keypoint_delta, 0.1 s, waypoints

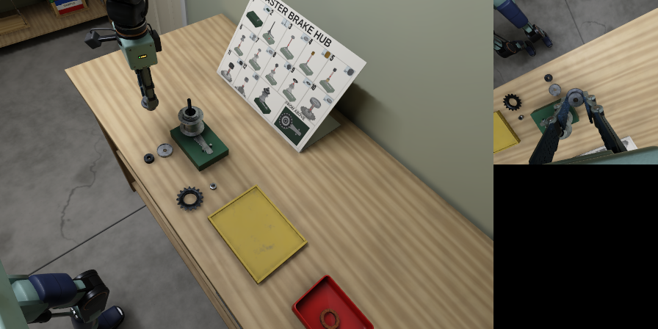R -205 573 569, -1 100 0, -48 -1 88, 32. Base. Camera 1573, 7 84 54, 100 -8 0

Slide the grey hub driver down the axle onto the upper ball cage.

R515476497484500527517500471 B500500500
